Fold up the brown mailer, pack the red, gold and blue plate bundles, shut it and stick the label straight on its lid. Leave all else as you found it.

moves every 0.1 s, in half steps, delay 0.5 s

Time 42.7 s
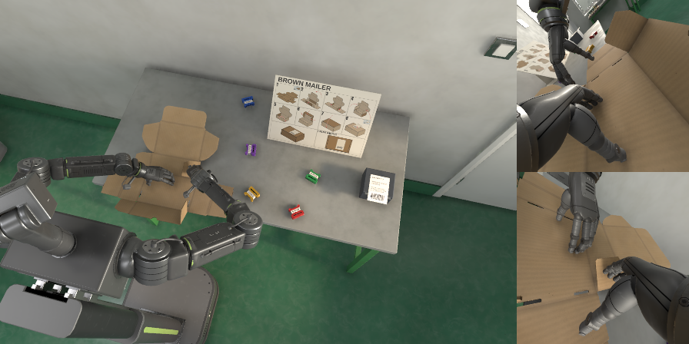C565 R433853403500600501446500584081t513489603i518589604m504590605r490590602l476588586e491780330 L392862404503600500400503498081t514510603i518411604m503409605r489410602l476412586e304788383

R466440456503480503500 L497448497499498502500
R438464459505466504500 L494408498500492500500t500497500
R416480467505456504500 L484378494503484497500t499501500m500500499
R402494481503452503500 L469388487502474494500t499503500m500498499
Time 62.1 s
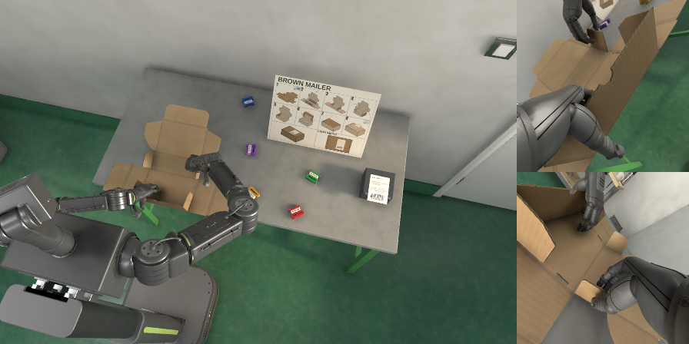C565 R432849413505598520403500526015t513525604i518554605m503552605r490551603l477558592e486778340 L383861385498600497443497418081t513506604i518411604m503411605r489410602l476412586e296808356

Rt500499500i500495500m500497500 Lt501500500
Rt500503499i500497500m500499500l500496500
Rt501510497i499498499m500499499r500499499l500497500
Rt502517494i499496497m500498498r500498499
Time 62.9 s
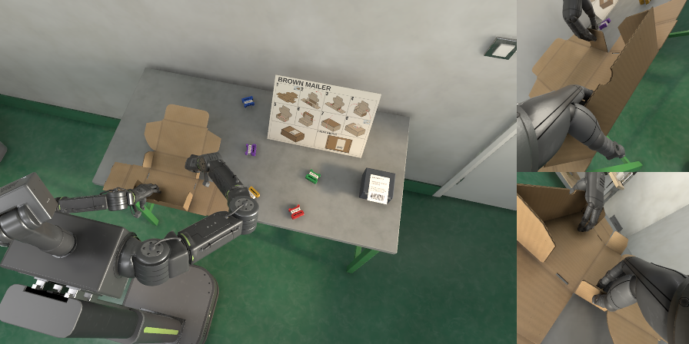C565 R432849413505598520403500526002t513529605i518544605m503543606r489543602l477543592e486778340 L383862385498600497442497418081t514506604i518411604m503411605r489410602l476412586e296808356

hold
hold
hold
Lm500505502
R498498496503500500500
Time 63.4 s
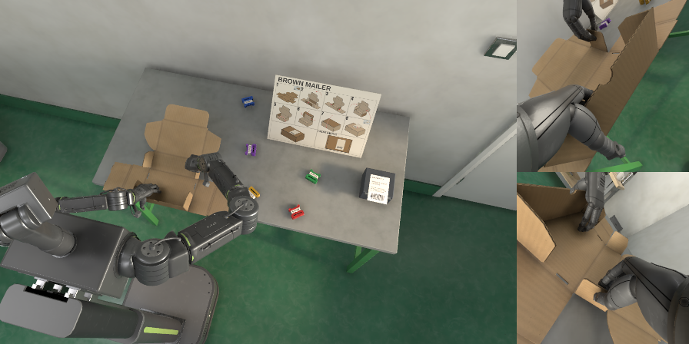C565 R432849413505598520403500526000t513532604i517543604m504544605r489544602l477541591e485778340 L383862385498600497442497418081t513506603i518411604m503410605r489410602l476412586e296808356

R495500478515500494500
R490500456529500490500
R486504442540500489500
R481508438544500490500
R480512445547500490500
R480516452547500490500
R483520458547500490500 Lt501500500m500505501
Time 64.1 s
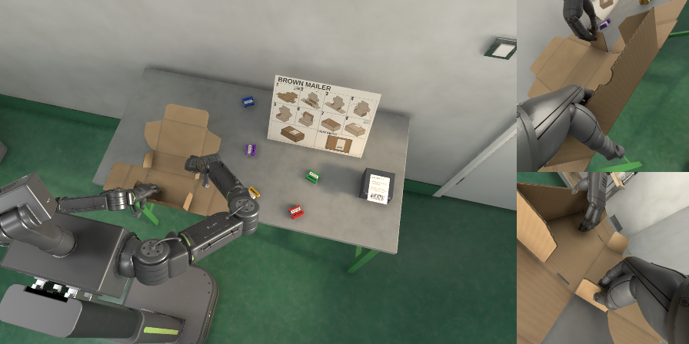C565 R431849411508596526403501526000t512532604i517543604m504544605r489544602l477541591e488777338 L383861385498600497442497418081t513506603i518411604m503410606r489410602l476412586e296808356

R486524460549500488500t504515495r500498499
R489530463546500488500
R491532464541500487500
R496530473528502492500t504516494m500496498l502499499
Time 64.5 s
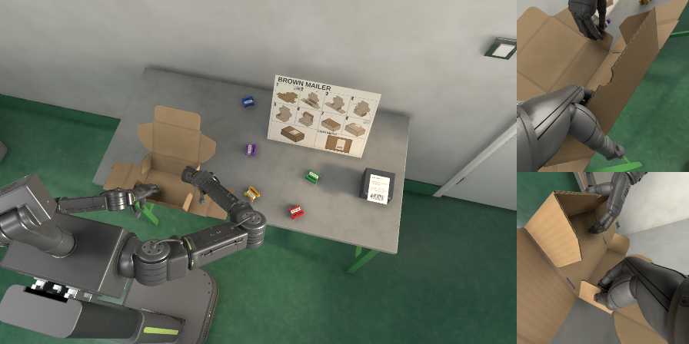C565 R429850403514586550403501526000t511532604i517543604m504543605r489543602l476541591e491782326 L383861385498600497442497418081t513506603i518411604m503410606r489410602l476412586e296808356

R500526482515502494500
R499522492507502498500 Lt500499500m500505500
R501520496
R503516500
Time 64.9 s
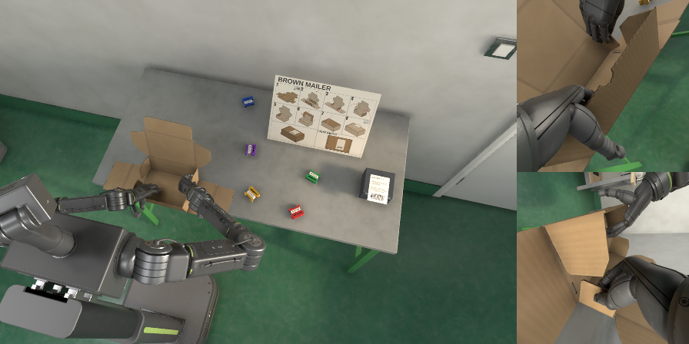C565 R427853398518570570403500525000t511532604i517543604m504543605r489543601l476542592e488794312 L383861385498600497442497418081t514506603i518411604m503410605r489410602l476412586e296808356

Lt499500500
hold
Rt505516494r501499500l500499500
Lm500505502
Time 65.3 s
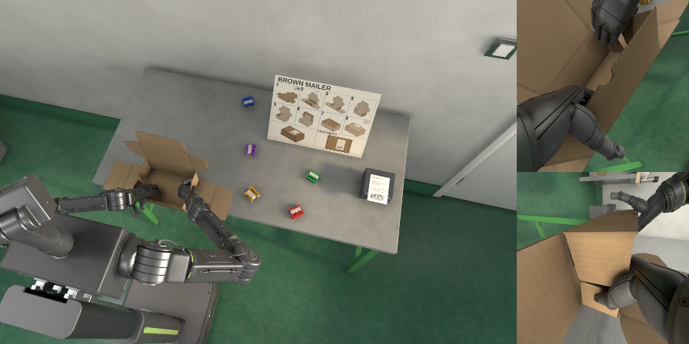C565 R426855396520564574403500526000t511532604i517543604m504543605r489543601l477542591e484799306 L383862385498600497442497418081t514506603i518411604m504410605r489410602l476412586e296808356

hold
hold
hold
hold
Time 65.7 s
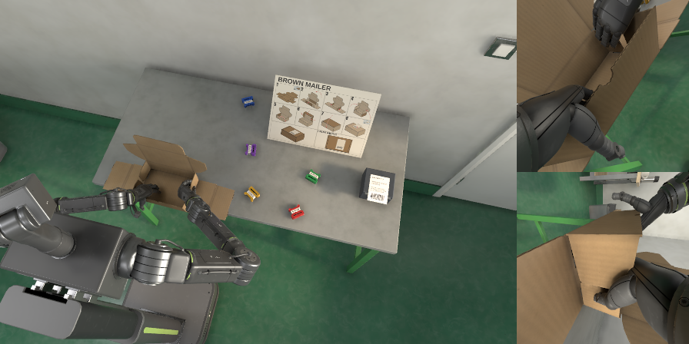C565 R426856396520564574403500526000t511532604i517543604m504543605r489543601l477542591e484799306 L383862385498600497442496418081t513506603i518411604m504410605r489410602l476412586e296808356

Rt506516494i500495498l499499500
hold
hold
Rm500496499l500498499 Lt500499500
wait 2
Lt501500500m499504501
hold
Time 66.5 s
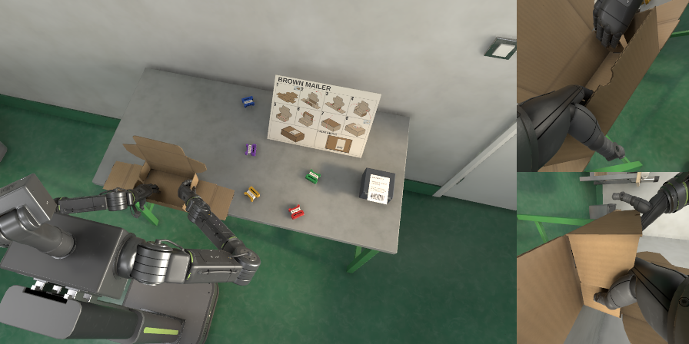C565 R426856396520564574403500526000t513532604i518543605m503543605r490543602l476542592e484799306 L383861385498600497442497418081t513506603i518411604m504411605r489410602l476412586e296808356

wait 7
Lt499500500
hold
Rt506515494l501498499
L497494500497504503500t499493502i500508501m500506500r500504500l500503502
L495454506499516502500t500494502i500514501m500510500r500510500l500507504
L490410512498530499500t500496501i500515501m500512500r500512500l500509504
L479378519498540496500i500506500m500512500r500512500l501510504e449430559
L464370525498546493500t500501500i500506500m500505500r500510500l501509503e431410559
L443378531496548489500m500505500r500505500e412390547
L425388537491548485500t500496500i500502500m500501500r500504500
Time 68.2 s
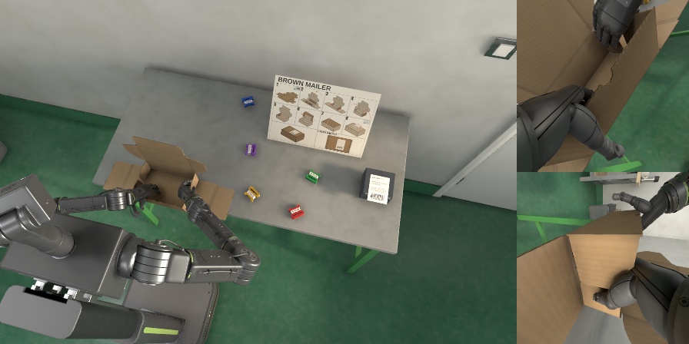C565 R426856396520564574403500526000t513532604i518544605m503543605r490543602l477542591e484799306 L383861385498600497441496419076t513504604i518416605m503414605r490412602l476414587e296808356

L413394540490546481500t501475499i499510499m500506499
L408398543488546480500t500498500i500501500m500503500
L405406543489544478500t500498499i500499500m500502500
L405420543493542476500t499504499
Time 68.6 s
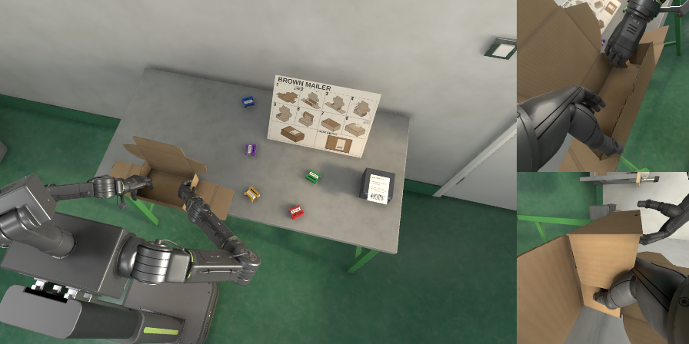C565 R426856396520564574403500526000t513533604i518544605m503543605r490543602l477542591e485799306 L378841389500600496424498436062t513502605i518428605m503426605r490427602l477426592e285795365

L407444540497540472500
L408474536501540470500t500499500
L411510530507536467500
L416544524511534465500
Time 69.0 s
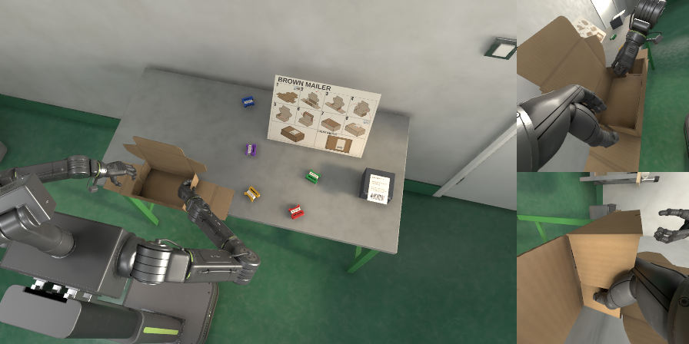C565 R426856396520564574403500526000t513533604i518544605m503543605r490543602l477542591e484799306 L364826394507599490409502458049t513493605i518432605m503430605r490429602l477427592e270774366

Rt504515494i499495498m501495497r500499500 L422578516516528461500
R504508501 L427604510517524460500
L432622504519522461500
L438630500520520462500
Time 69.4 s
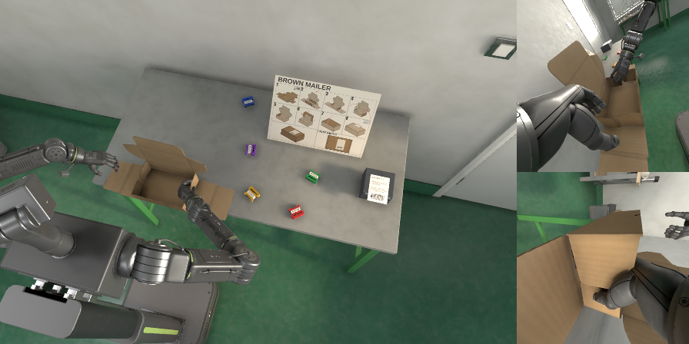C565 R426856396520564574403500526000t513533604i518544605m503543605r490543602l477542591e484799306 L350820400519597486404516479050t513492604i518429605m503430605r490429602l477427592e262764360

L446630500521518465500
L456624497518514468500
L473614496510508475500
L489598494505504481500
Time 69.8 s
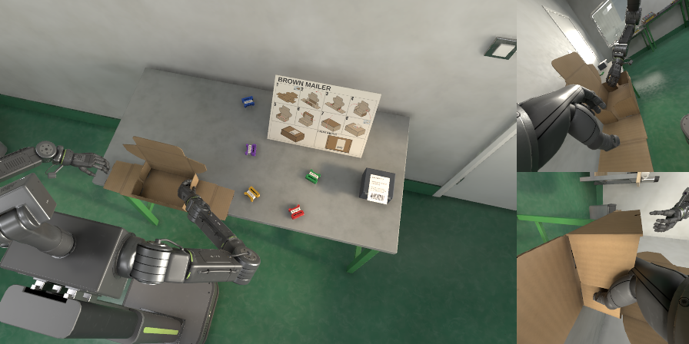C565 R426856396520564574403500526000t513533604i517544605m504543605r490543602l477542591e484799306 L338834402537592489407537495050t513492604i518429605m503430605r490429602l477427592e262770355

L506576492503502487500
L519552492
L532530490501500496500
L540514489
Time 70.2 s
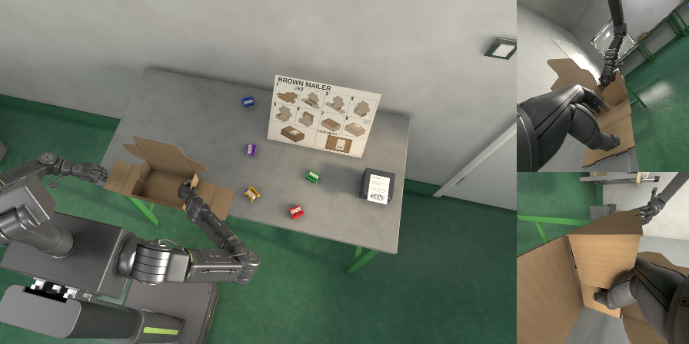C565 R426856396520564574403500526000t513533604i517544605m504543605r490543602l477542591e485799306 L330854403553584494416554507050t513492604i518429605m503430605r490429602l477427592e269786354

L541502487500500500500
L539488488500500503500
L532462490501500506500
L525432492501500508500e460466483
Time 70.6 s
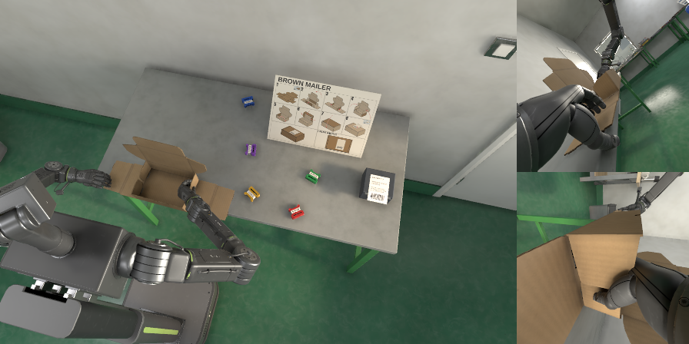C565 R426856396520564574403500526000t513533604i517544605m504543605r490543602l477542591e484799306 L332863402558581494419559508050t513492604i518429605m503430605r490429602l477427592e276793355

L528406492501502514500
L537394489502504517500
L553390486503506521500t500498500
L567394485503508521500
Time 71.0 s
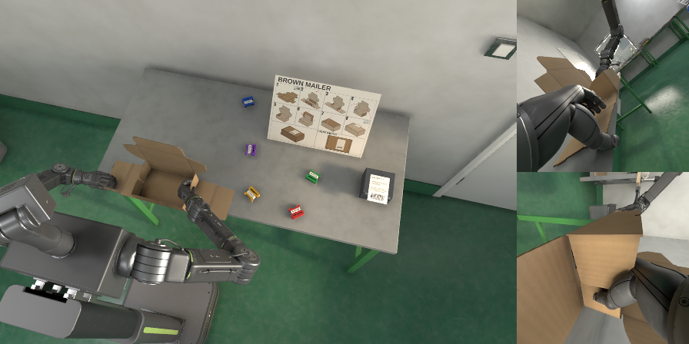C565 R426856396520564574403500526000t513533604i517544605m504543605r490543602l477542591e484799306 L338863400558581494419558508051t513493604i518429605m503430605r490429602l477427592e276794354

Rt504514495r500499499l499499500 L581402481503508521500
L591412481502506520500t500497500
L598418482503506518500
L605428480502506517500
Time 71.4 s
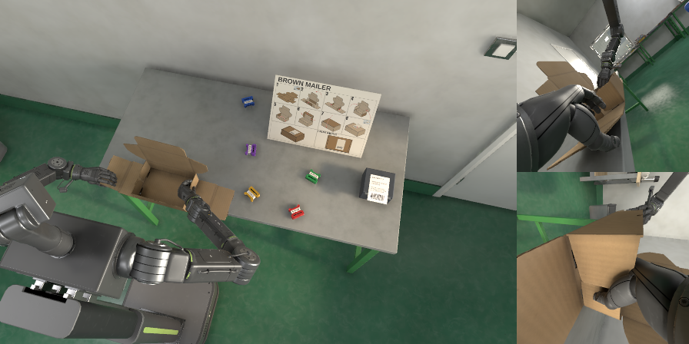C565 R426856396520564574403500526000t513533604i517544605m504543605r490543602l477541591e484799306 L342850399552585494415552509052t513494604i518429605m503430605r490429602l477427592e270788352

L611446475503506515500e541504560
Rt502514494l501500501 L618470470504506517500t499497501
L619492466503508518500
L616512466503508518500
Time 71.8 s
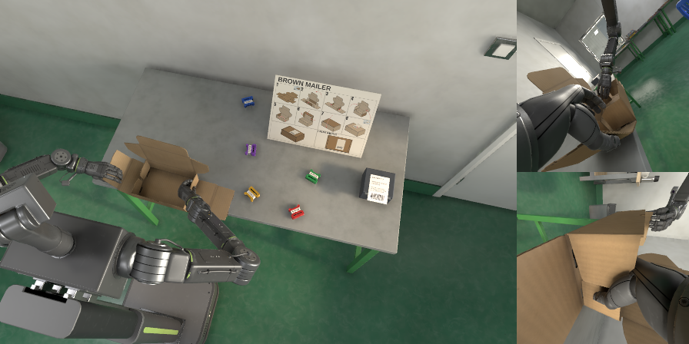C565 R426856396520564574403500526000t514533604i517545605m504543605r490542601l476540591e484799306 L356834396539592494409540514051t513493604i518429605m503430605r490429602l477427592e267779358

L606536468505508519500t499497500
L591556471505506519500
L570572477506504518500
L550572484504502514500t499493499
